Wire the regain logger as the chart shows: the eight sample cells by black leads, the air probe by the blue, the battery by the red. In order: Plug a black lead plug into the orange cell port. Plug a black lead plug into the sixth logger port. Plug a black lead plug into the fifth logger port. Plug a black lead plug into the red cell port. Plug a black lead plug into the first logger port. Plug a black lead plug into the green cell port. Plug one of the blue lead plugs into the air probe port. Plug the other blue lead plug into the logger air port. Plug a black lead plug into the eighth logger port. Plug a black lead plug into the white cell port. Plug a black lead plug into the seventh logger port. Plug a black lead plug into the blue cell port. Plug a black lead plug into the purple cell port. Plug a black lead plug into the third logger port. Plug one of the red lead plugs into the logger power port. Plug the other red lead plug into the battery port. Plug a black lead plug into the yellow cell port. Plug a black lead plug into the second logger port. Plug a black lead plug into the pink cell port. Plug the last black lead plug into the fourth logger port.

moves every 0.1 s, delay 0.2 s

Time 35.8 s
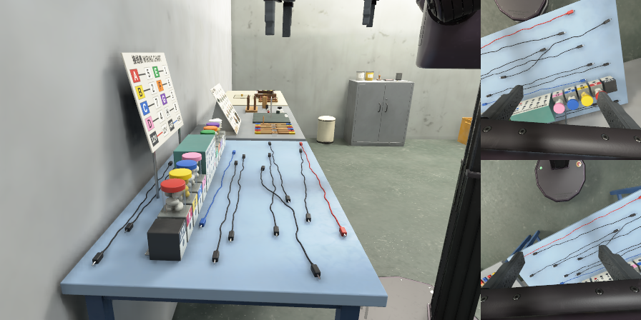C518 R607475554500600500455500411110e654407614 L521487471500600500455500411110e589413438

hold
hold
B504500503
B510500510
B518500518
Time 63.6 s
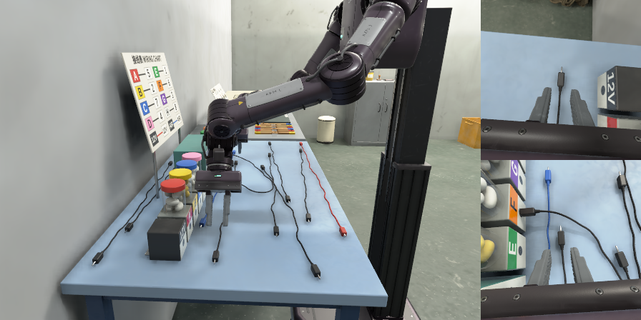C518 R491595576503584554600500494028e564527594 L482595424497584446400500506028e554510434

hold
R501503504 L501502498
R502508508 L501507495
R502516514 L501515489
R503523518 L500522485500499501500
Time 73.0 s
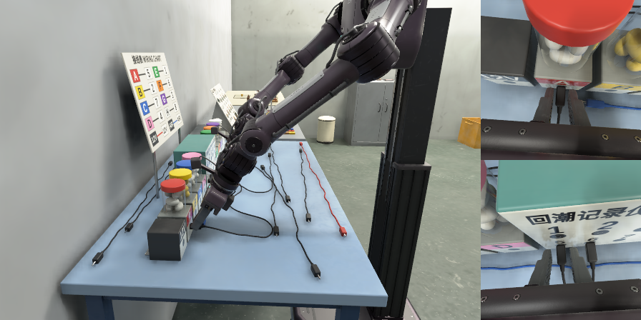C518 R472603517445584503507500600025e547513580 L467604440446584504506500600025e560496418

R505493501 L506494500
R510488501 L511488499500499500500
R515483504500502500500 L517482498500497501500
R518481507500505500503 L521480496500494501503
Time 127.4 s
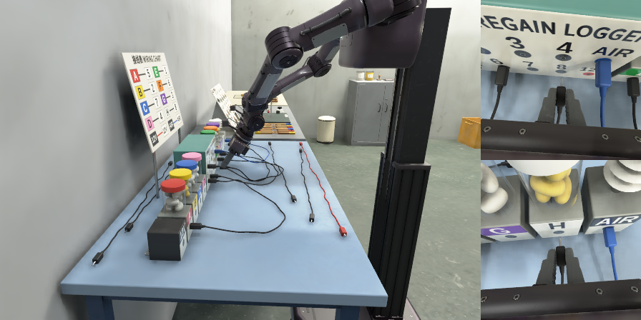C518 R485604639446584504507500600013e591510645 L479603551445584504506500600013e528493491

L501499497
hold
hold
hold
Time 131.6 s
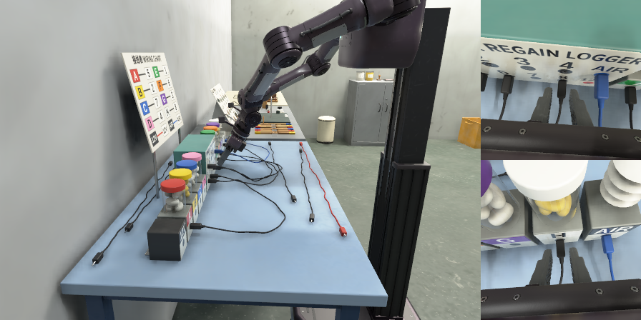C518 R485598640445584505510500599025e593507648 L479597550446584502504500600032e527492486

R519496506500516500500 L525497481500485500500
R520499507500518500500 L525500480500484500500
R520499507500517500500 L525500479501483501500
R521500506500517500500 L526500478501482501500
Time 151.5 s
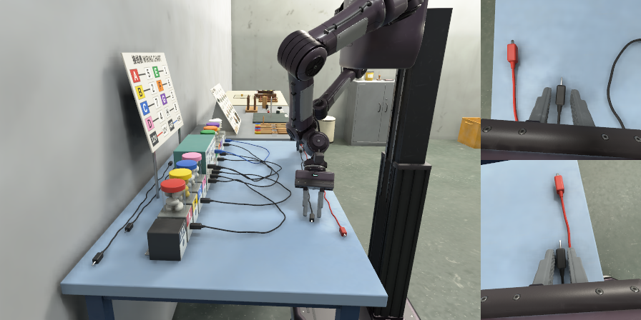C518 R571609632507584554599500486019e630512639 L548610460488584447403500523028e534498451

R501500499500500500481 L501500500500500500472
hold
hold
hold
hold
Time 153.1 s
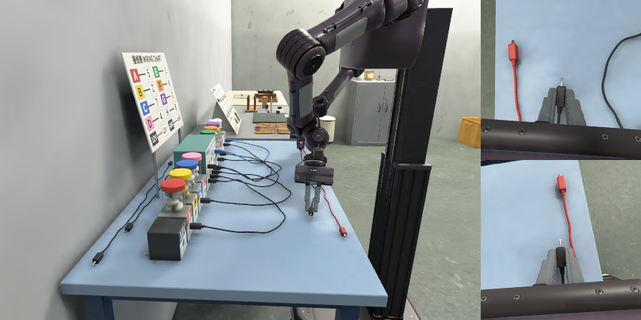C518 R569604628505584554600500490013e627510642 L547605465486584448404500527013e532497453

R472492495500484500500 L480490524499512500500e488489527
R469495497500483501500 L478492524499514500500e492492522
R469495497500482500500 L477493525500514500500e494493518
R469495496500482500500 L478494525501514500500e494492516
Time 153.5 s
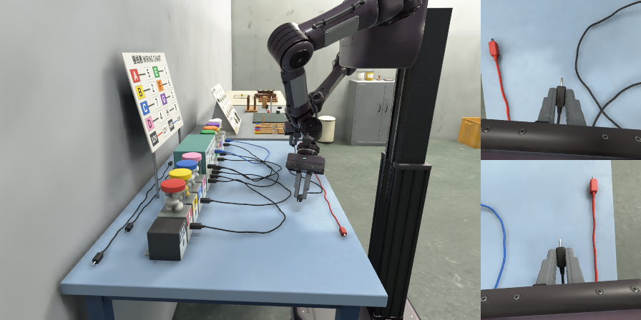C518 R556600627493584554599500513013e620508645 L538600476476584450410501544013e527493464

R469495496500482501500 L478493524501514501500
R469495497500482500500 L477493525500515501500
R469495496499482500500 L476493526500515500500
R469495496499482500500 L477493525501514500500
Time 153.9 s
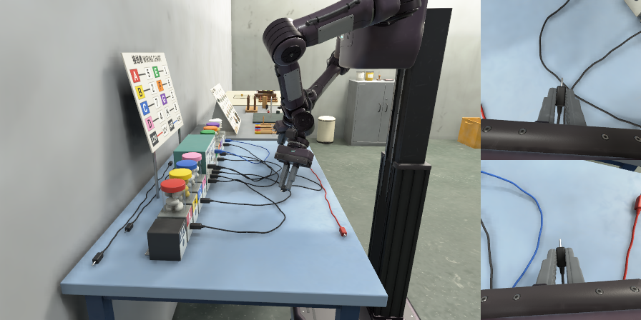C518 R542598626478584550592500540013e615508647 L528597488466584457422500563013e525489471

R469495496500482500500 L478493525501514500500
R469494496500482501500 L478494525500514500500
R469494495500483501500 L477493525500514501500e498493506
R469495495500483500500 L478493525500514500500
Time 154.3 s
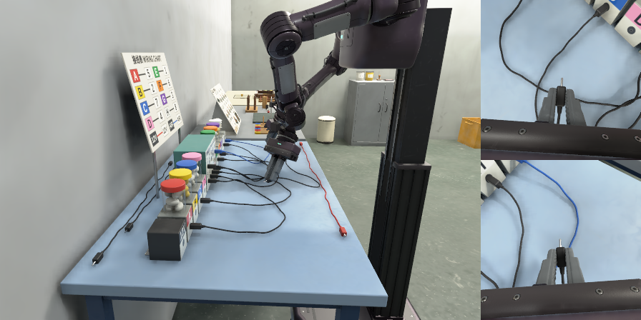C518 R527597624465584542577500564013e611508648 L517594500458584466438501578013e523485476

R470495495500482500500 L478493525501515500500
R470495495500482500500 L478493526501515500500
R470494496500482500500 L479493526500514500500e498494500
R470494495499482500500 L479493526500514500500e500500495
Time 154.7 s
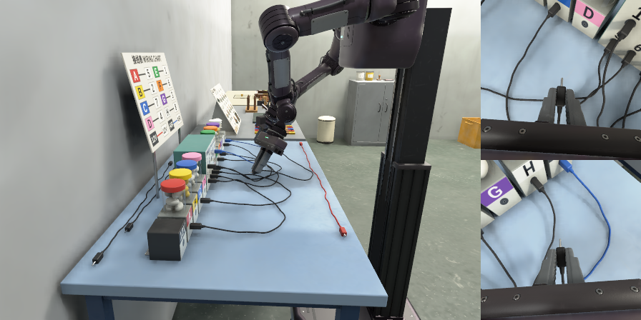C518 R513595623455584531557499583013e607508648 L507591512451584476457500590013e522480478

R470495495499482501500 L479493525501514500500e499496497
R471495495500482501500 L478493525501515501500e499495499
R471495495500482500500 L478493525500515501500e499496499
R472496495500483500500 L479493525500514500500e499494503
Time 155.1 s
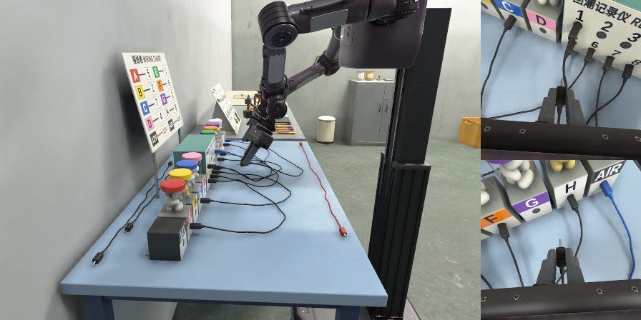C518 R499593621448584517531500595013e601509648 L497589524447584488478500598013e522479477

R476501496500486500500 L479493525501514500500
R480508496500489500500 L479495523501513500500e499494504
R485516498500493500500 L479501518500510500500e501505502
R490521498500497500500 L479506512500507500500
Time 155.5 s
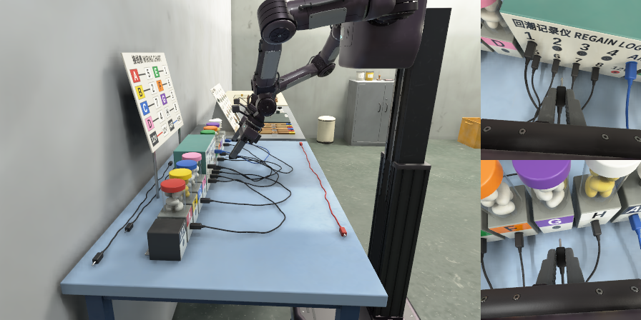C518 R487594620446584505509500600013e593511645 L487586535445584499499501600013e522476479

R494519499500499501500 L483508506501504500500
R497514500 L489507502501502500500e502508502
R500507500 L495503500e502508500
L500500499
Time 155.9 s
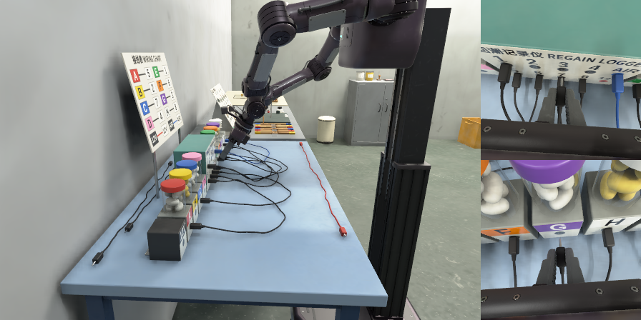C518 R484603620445584503506500600013e590514641 L479590539446584503506500600013e522480480

hold
hold
hold
hold
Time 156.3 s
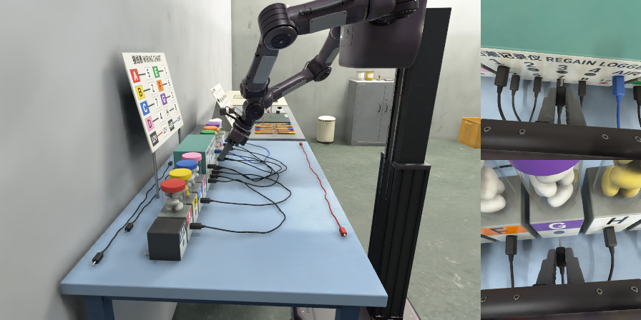C518 R484604620445584503506500600013e590515641 L478590539446584503506500600013e522480480

R499499499 L500499499
R497499498 L498498499
R496499498 L497498499
R496498499 L496499499
R496498500 L496499499
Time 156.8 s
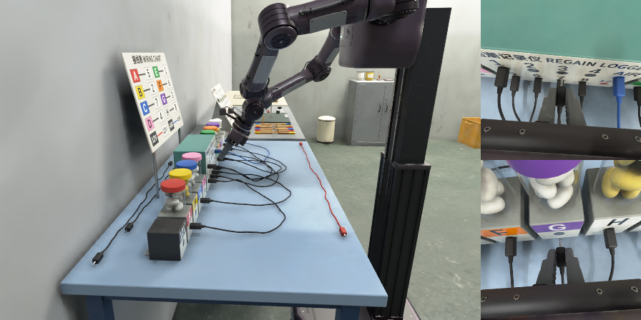C518 R483604620445584503506500600013e588515640 L477590539446584503506500600013e522480480

R496499500 L496499499
R496499499 L496499499
R495498499 L495498499
R494498500 L495498499
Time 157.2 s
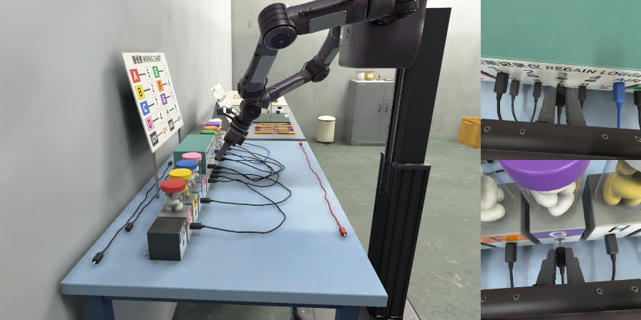C518 R481604620446584503506500600013e587515639 L475590539446584503506500600013e523480480

R494498500 L493498500
R493498500 L492498500
R493498500 L492498500
R491498500 L491498500
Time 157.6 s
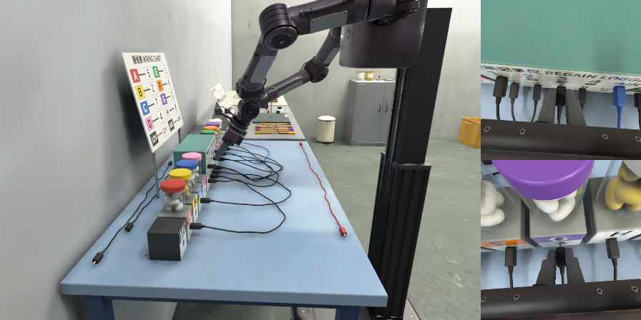C518 R479604620446584503506500600013e585516638 L474590540447585503506500600013e523481481

R489498500 L489498500
R489498500 L488498500
R491498500 L489498500
L492498500
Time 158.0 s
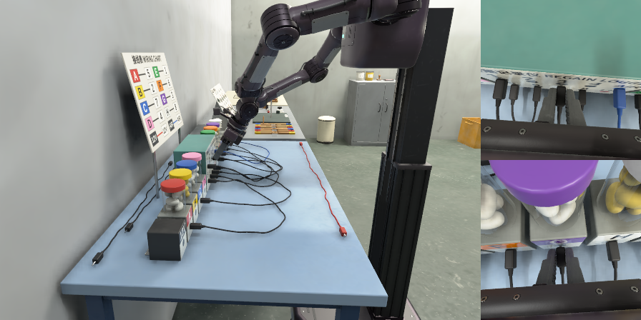C518 R478604620447585503506500600013e583516637 L473590540447585503506501600013e523481482

R494498500 L494498500
R497498499 L496498499
R498498499 L498498499
R500497499 L500498499
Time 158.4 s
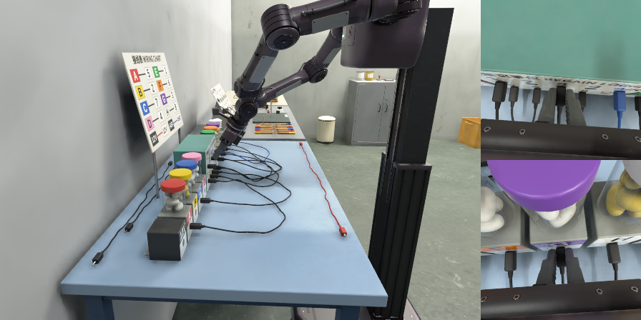C518 R478604620447584503506500600013e583516637 L473590540447585503506501600013e523481481

R502497499 L502498499
R503497499 L503498499
hold
R503497499
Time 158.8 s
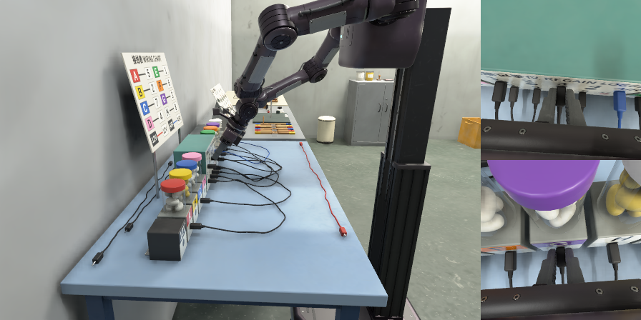C518 R478604620446584503506500600013e585516638 L473590540446584503506500600013e522481481

hold
hold
R502498499
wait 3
R502498499 L504498499
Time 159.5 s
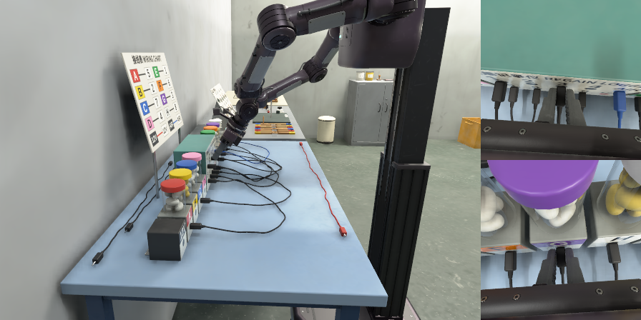C518 R478604620446584503506500600013e585516638 L473590540446584503506500600013e523481481

hold
hold
hold
R502498499500500500514 L504498499500500500515
R502498499500500500512 L504498499500500500512
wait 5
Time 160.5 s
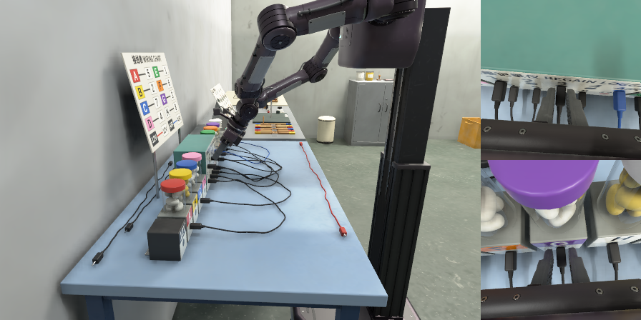C518 R478604620446584503506500600025e585516638 L473590540446584503506500600025e523480480

R503496499 L502497499
R508490499 L506491498
R515484500501502500503 L513485495500498500500
R523480501501504500500 L522482490500496500503
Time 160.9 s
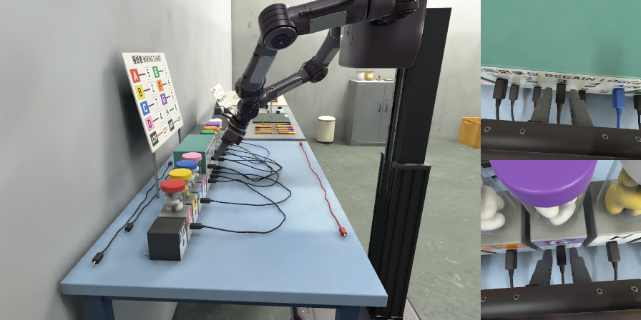C518 R479603620446584503506500600025e587515640 L474589540446584503506500600025e522479480

R529483505500508500500 L527485482500492500500
R532488509500512500500 L530492474500487500500
R533494511500515500500 L532500468500484500500
R534498513500517500500 L533504464500482500500
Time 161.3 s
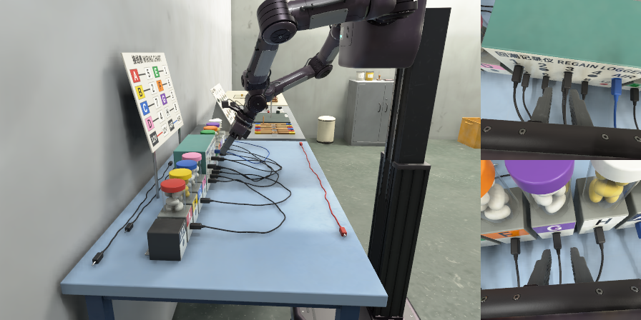C518 R489596622446584509516500599028e596510646 L484582534446584498497500600027e522478473

R536500514500518500500 L534506462499482500500e504514490
R537500514500518500500 L535506462499481500500e505515493
R537500514500518500500 L535506463500481500500e507517494
R537500514501518500500 L536507463500481500500e503509498
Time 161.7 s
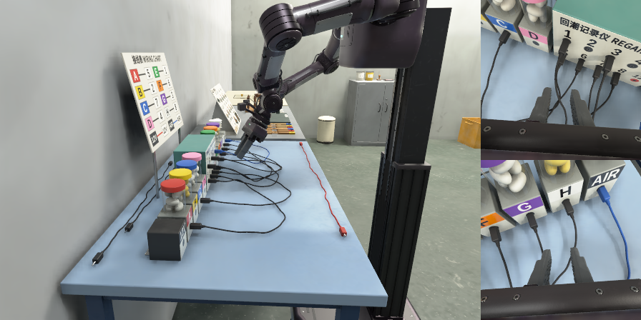C518 R505595628450584522541500591028e605505650 L498584518448584484470500596028e524484467

R537499514501518500500 L536506463499481500500e498498507
R538500514500518500500 L535505463499481500500e496492511
R538500514500518500500 L535506463499481500500e496491512
R537500513501518500500 L536506463499481500500e496490514
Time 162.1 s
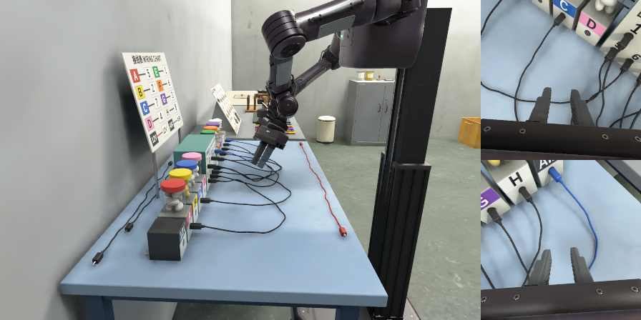C518 R521595634458584535565500576028e612500653 L514587502455584470444500583028e524485468

R537499513501518500500 L536506463500481500500e496488512
R538499513500518500500 L536505463500481500500e498494504
R538500512500518500500 L536506463500481499500e500499499
R538500512500518500500 L536506463500481499500e501501494
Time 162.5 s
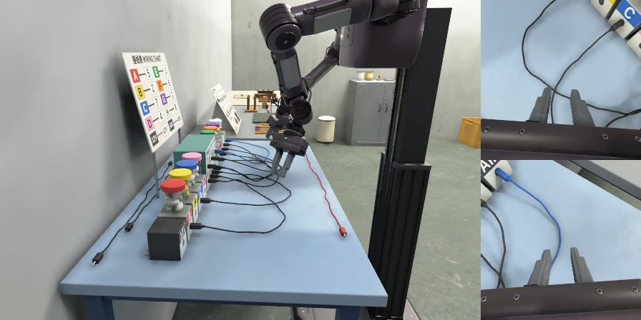C518 R538595641470584545583500555028e618495654 L529589486465584458423499564028e523481472

R538499513501518499500 L536505463499481500500
R539499512501518499500 L537506464500481500500
R539500511500518500500 L537506464500481499500
R538500512500518500500 L536505465500482499500
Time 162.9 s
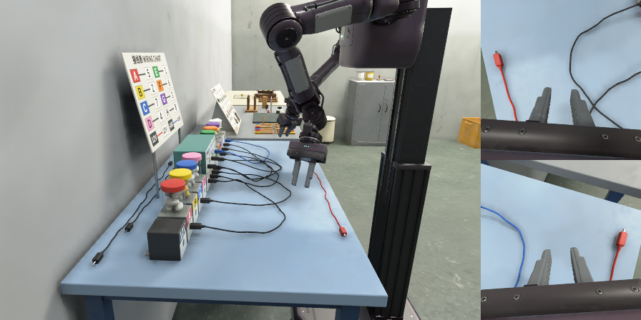C518 R555595647484584552595500530028e627493652 L545592470478584449408500539028e524484465

R535500511500517500500 L534505468500483500500
R531500509501515500500e527506482 L530505472500485500500
R523499507501511500500e520505485 L522503479500489500500
R515499504500507500500e511502491 L514501487500493500500e507502483
